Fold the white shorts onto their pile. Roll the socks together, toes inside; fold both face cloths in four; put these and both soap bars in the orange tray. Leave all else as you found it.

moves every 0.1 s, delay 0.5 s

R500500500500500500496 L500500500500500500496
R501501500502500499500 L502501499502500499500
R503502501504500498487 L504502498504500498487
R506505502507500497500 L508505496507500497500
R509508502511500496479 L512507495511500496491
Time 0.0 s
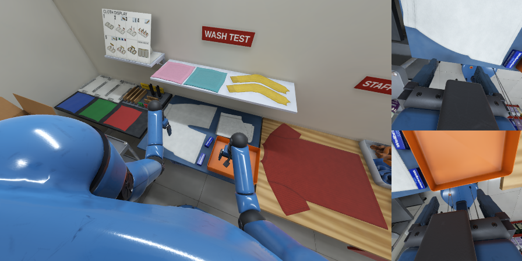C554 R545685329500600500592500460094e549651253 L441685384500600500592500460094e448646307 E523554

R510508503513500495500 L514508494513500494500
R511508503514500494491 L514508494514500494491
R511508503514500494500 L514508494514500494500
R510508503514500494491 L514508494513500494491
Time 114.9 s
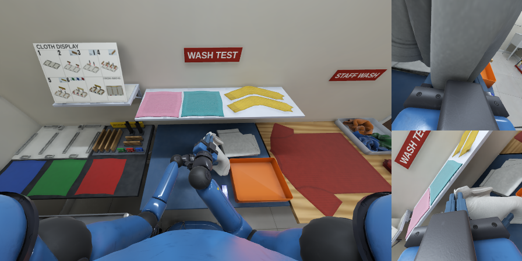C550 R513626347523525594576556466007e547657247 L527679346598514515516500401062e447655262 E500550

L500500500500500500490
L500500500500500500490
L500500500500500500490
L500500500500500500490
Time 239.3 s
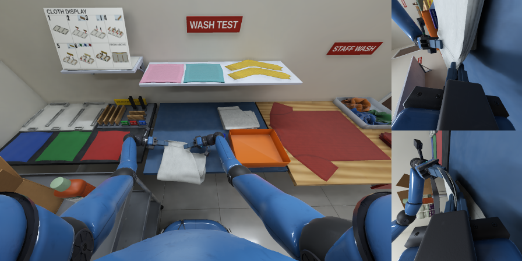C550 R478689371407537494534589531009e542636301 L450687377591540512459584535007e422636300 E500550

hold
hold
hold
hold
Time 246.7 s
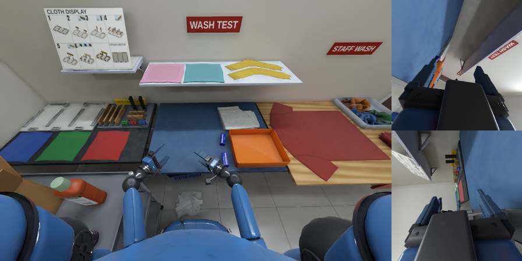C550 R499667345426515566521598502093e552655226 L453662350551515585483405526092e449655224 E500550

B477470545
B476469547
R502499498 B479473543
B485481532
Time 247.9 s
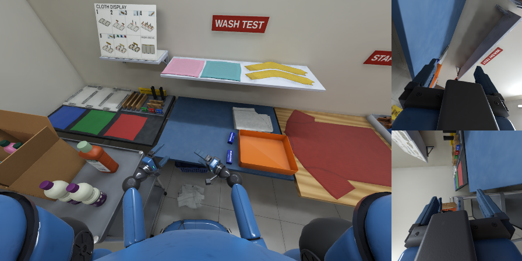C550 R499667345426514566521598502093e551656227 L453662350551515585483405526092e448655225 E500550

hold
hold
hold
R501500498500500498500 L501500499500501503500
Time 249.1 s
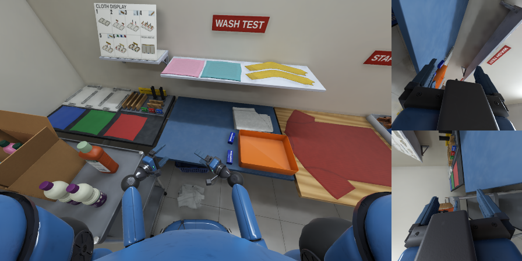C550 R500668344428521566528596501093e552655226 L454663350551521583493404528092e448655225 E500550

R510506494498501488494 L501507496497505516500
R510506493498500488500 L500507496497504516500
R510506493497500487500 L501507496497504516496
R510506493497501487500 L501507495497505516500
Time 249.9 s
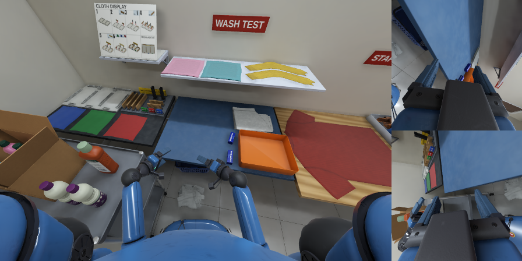C550 R508673338443552564563577493084e553654222 L455669346544552573545417533081e446655226 E500550

R512506493498500487496 L500508496497504516500
R512506493498501488500 L500508496497505516500
R513507493497500488500 L500508495497505515496
R512507492495496488500 L500508494495506512500
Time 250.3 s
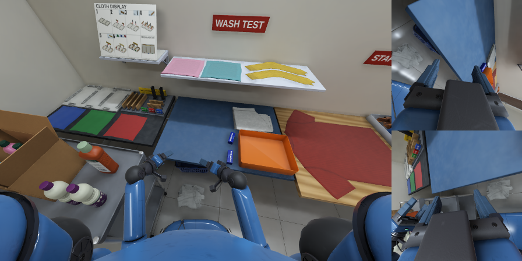C550 R513675334455564562577563490080e554654221 L455672344535565568567432531078e444655227 E500550

R512507492493493489497 L501508494492507510500
R513508491491491490500 L501510495491508509500
R513509490490490491500 L501511495490508508497
R514510491490490491500 L501511494489508507500
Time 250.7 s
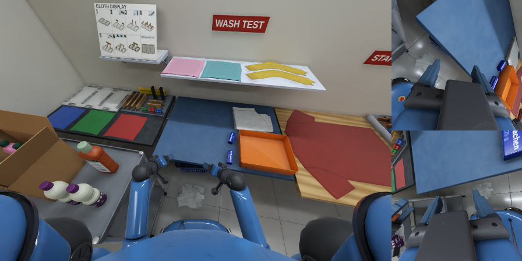C550 R517678332467573560586549488076e555654221 L455675342523574564582450529078e442656228 E500550

R515510490491490490497 L502511494490508507500
R516510490491490490500 L501512493490508507500
R517511490490490491500 L501512493489508507497
R517511490490490491500 L501513494489509508500
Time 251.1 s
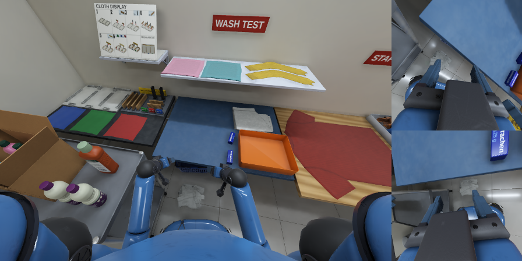C550 R524682327476585547595531494073e554655224 L455680339516584552592469523071e441656233 E500550

R517511490490490490497 L501513494490509507500
R517511490491491490500 L500512494491507507500
R515509491492492492500 L500511494491507506500
R512507493493493494500 L500509495493506505500
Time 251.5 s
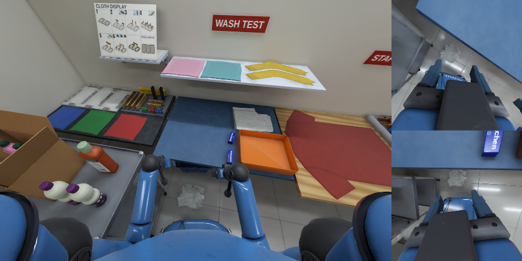C550 R531687323483594531598516506070e552656229 L455685337511593536597483515068e441657239 E500550

R509505495495495495500 L500507497495504504497
R505503497
L500500499
hold
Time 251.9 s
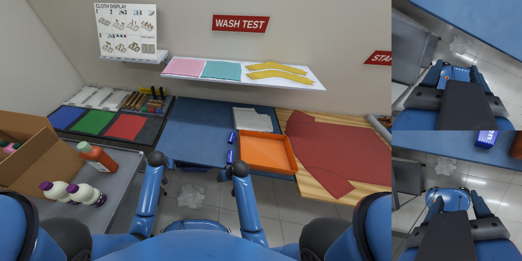C550 R538692318493599515598504519067e551657233 L456691334504598520600495504068e442657245 E500550

hold
L500500500
hold
hold
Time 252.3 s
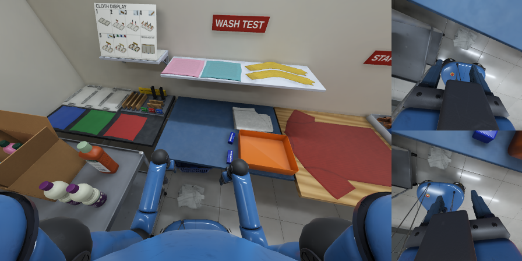C550 R541694316498600508597500525067e551657235 L456694333500599514600500499068e442657248 E500550

hold
L500500500
R501501500 L500501500
R501504500e500505501 L500504500e500505501
R500508500e500509501 L500508500e500509501
R500511500e500512501 L500511500e500512501
R500513500e500514501 L500513500e500514501
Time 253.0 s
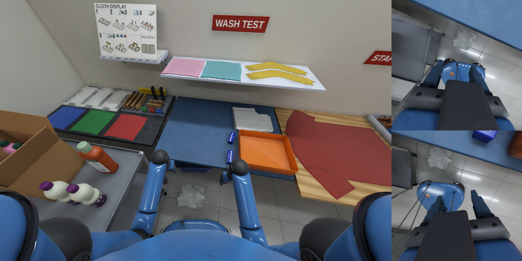C550 R541694316498600509597500524067e551657235 L456694333500599514600500499065e442657248 E500550

R500517500e500517501 L500516500e500517501
R500519500e500519500 L500519500e500519501
R500522500e500520500 L500522500e500520500
R500525500e500520499 L500525500e500520499
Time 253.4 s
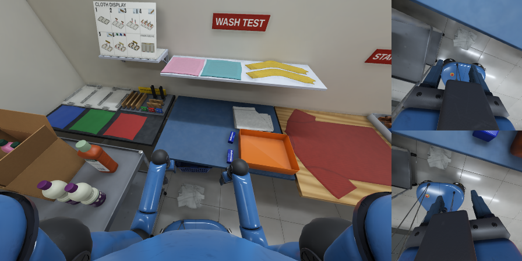C550 R542694316498600509597500524067e551656235 L456694333500599514600500499065e442657248 E500550

R500523500e500520499 L500523500e500520500
R500521500e500520500 L500521499e500520500
R500519500e500520500 L500519499e500520501
R500520499e500520500 L500520500e500520501
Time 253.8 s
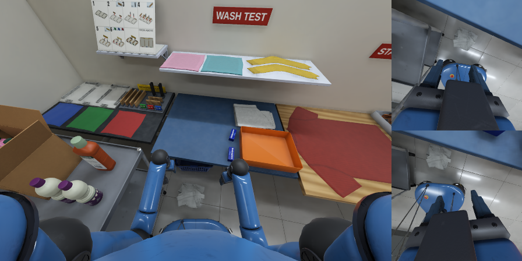C550 R542694316498600509597500524067e551656235 L456694333500599514600500499065e442656248 E500550

R500520500e500520500 L500521500e500520501
R500519500e500520501 L500519500e500520501
R500519500e500520501 L500519500e500520501
R500520500e500520500 L500520500e500520501
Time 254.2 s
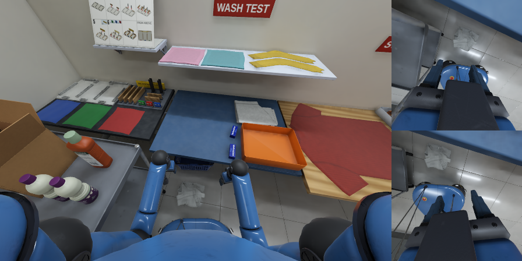C550 R542695316498600509597500524067e551656234 L456695333500599514600500499065e442656248 E500550

R500520500e500520500 L500520500e500520501
R500519500e500520501 L500518500e500520501
R500520500e500520500 L500520500e500520501
R500520500e500520500 L500520500e500520501
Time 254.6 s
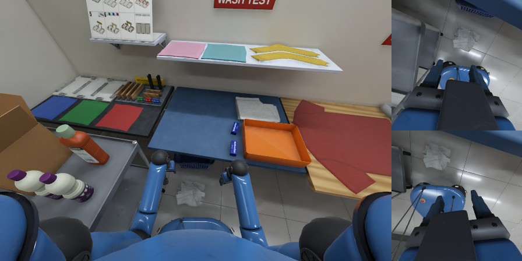C550 R542695316498600509597500524067e551656234 L456695333500599514600500499065e442656248 E500550

R500519499e500520500 L500519500e500520501
R500520499e500520500 L500520500e500520501
R500520500e500520500 L500520499e500520500
R500519500e500520501 L500520499e500520500
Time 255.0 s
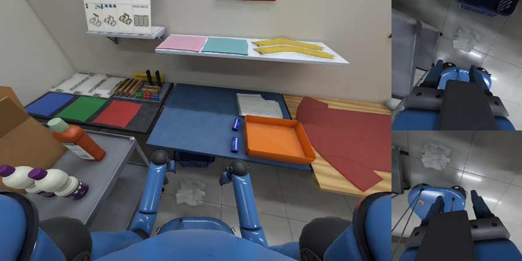C550 R542695316498600509597500524067e551656234 L456695333500599514600500499065e442656248 E500550

R500519500e500520501 L500519500e500520501
R500521500e500520500 L500520500e500520501
R500520500e500520501 L500520500e500520501
R500520500e500520500 L500521500e500520501
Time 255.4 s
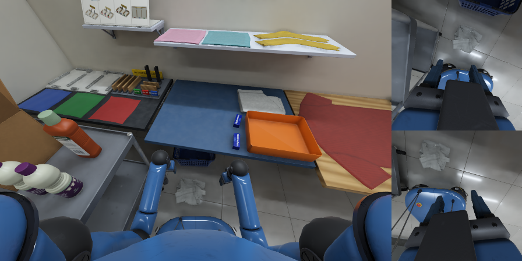C550 R542695316498600509597500524067e551656234 L456695333500599514600500499065e442656248 E500550

R500520500e500520501 L500520500e500520501
R500519500e500520501 L500518500e500520501
R500519500e500520500 L500519500e500520501
R500520500e500520500 L500521500e500520501
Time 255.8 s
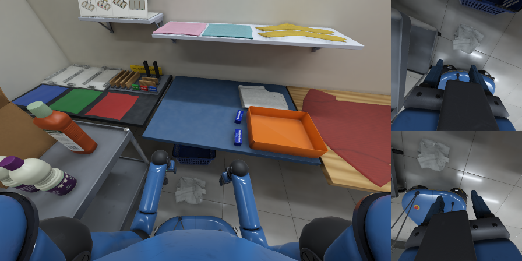C550 R542696316498600509597500524067e551656234 L456695333500599514600500499065e442656248 E500550

R500521500e500520500 L500521500e500520500
R500519500e500520501 L500519500e500520501
R500520500e500520500 L500520500e500520501
R500520500e500520500 L500520500e500520501
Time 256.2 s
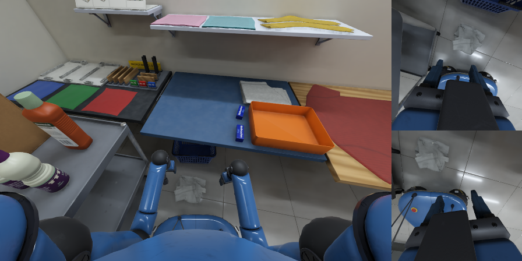C550 R542695316498600509597500524067e551656234 L456695333500599514600500499065e442656248 E500550

R500520499e500520500 L500520499e500520500
R500519500e500520500 L500519499e500520500
R500519500e500520501 L500519500e500520501
R500520500e500520501 L500520500e500520501
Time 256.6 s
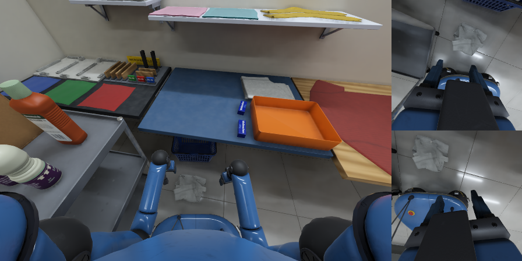C550 R542695316498600509597500524067e551656234 L456695333500599514600500499065e442656248 E500550

R500520500e500520500 L500520500e500520501
R500519500e500520500 L500519500e500520501
R500518500e500520501 L500518500e500520501
R500516500e500520501 L500516500e500520502
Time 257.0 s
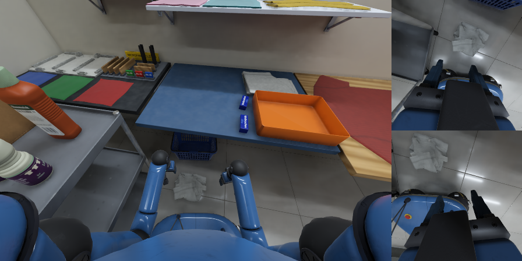C550 R542695316498600509597500524067e551656234 L456695333500599514600500499065e442656248 E500550

R500514500e500519502 L500514500e500519502
R500511500e500514501 L500510500e500514502
R500507500e500508501 L500507500e500508501
R500504500e500503500 L500504500e500503500
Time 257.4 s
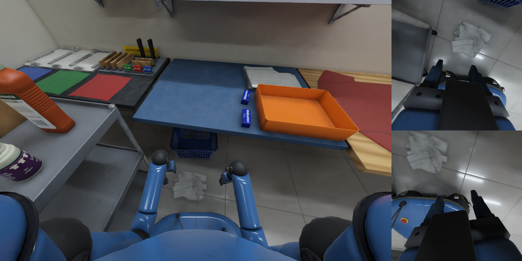C550 R542695316498600509597500524067e551656234 L456695333500599514600500499065e442656248 E500550

hold
hold
E500502
E505516
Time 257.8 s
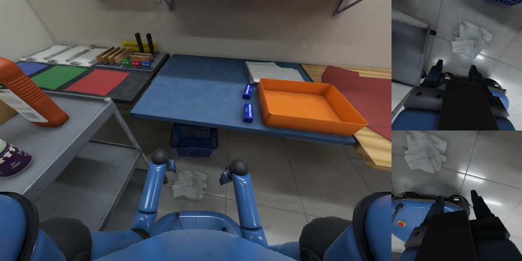C550 R542693316498600509597500524067e551656235 L456693333500599514600500499065e442657248 E500550

E513539
E519557
E519557
hold
hold
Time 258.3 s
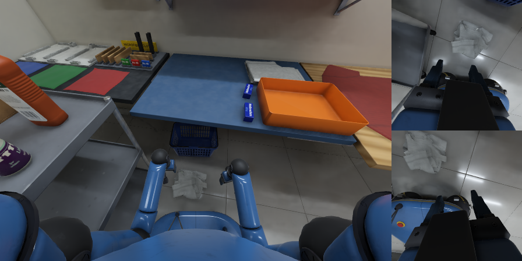C550 R542694316498600509597500524067e551657235 L456693333500599514600500499065e442657249 E500550

hold
hold
hold
hold
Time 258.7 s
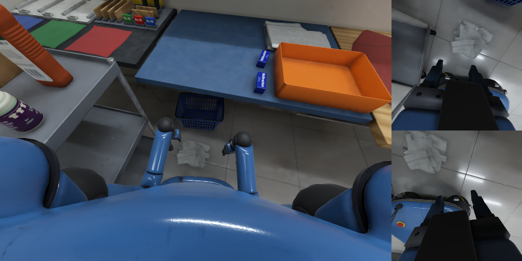C563 R548690316498600509598500517067e551653234 L463690338501599514600500492065e444653255 E504563

hold
L500501500
R500503500e500504501 L500504500e500504501
R500509500e500510501 L500509500e500510501
R500515500e500515500 L500514500e500515501
R500519500e500518500 L500519500e500518500
R500523500e500520499 L500524500e500520499
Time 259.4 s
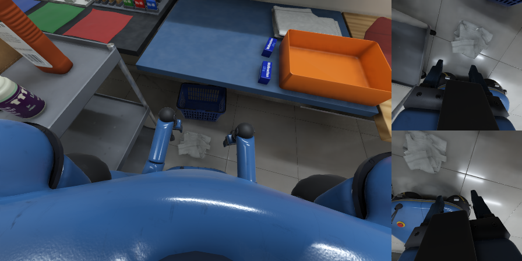C565 R549690316498600509599500516067e551653234 L465689339501599514600500490065e444653257 E505565

R500525500e500520499 L500525499e500520499
R500522500e500520500 L500521499e500520500
R500519500e500520500 L500519500e500520501
R500519500e500520500 L500519501e500520501
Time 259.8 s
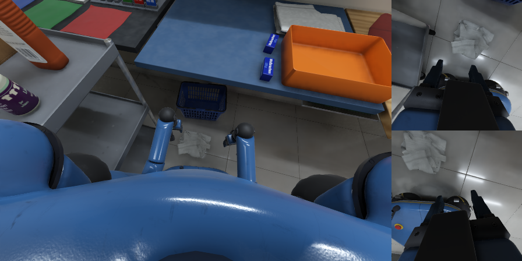C565 R549690316498600509599500516067e551651234 L465690339501599514600500490065e444652257 E505565

R500520500e500520500 L500520500e500520501
R500520499e500520500 L500520500e500520500
R500521499e500520500 L500521500e500520500
R500519500e500520501 L500519500e500520501
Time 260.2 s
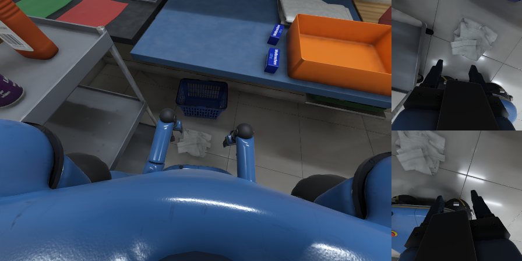C565 R549691316498600509599500516067e551651233 L465691339501599514600500490065e444652256 E505565

R500519500e500520501 L500519500e500520501
R500519500e500520501 L500519500e500520501
R500520500e500520500 L500520500e500520500
R500519500e500520501 L500519500e500520501
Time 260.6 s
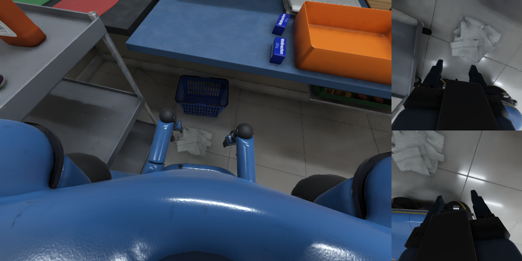C565 R549691316498600509599500516067e551651233 L465691339501599514600500490065e444652256 E505565

R500520500e500520501 L500520500e500520500
R500520500e500520501 L500520500e500520500
R500520500e500520500 L500520499e500520500
R500517500e500520501 L500517500e500520501
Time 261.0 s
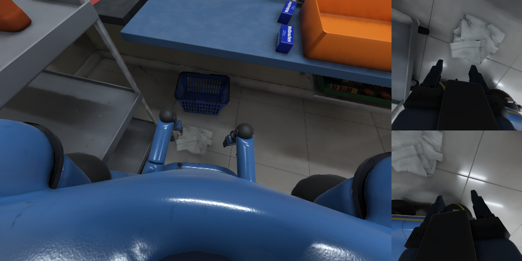C565 R549691316498600509599500516067e551651233 L465691339501599514600500490065e444652256 E505565

R500512500e500520502 L500512500e501519503
R500506500e500512502 L500506500e501512502
R500502500
hold
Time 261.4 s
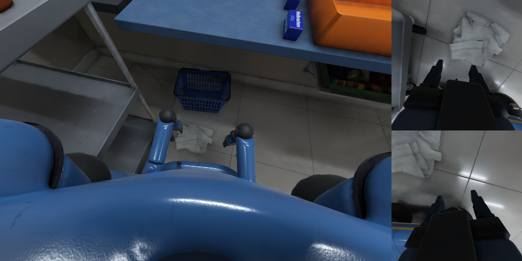C565 R549691316498600509599500516067e551651233 L465691339501599514600500490065e444652256 E505565

hold
hold
hold
R500498500 L500499500
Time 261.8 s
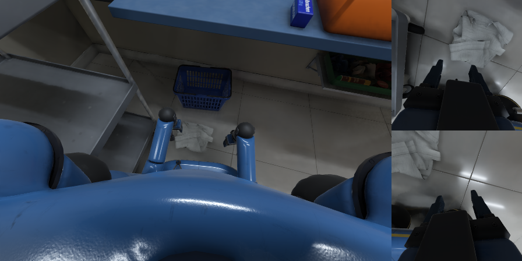C565 R549689316498600509599500516067e551652234 L465689339501599514600500490065e444653257 E505565

R500492500e500492500 L500492500e500492501
R500484500e500483500 L500484500e500483501
R500479500e500479500 L500479500e500479500
R500479500e500480500 L500480500e500479500
R500483500e500480500 L500483500e500480500
R500491500e500487500 L500490500e500488500
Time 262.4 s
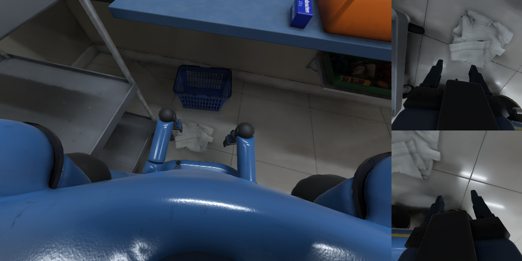C565 R549689316498600509599500516067e551653234 L465689339501599514600500490065e444653257 E505565

hold
hold
hold
hold
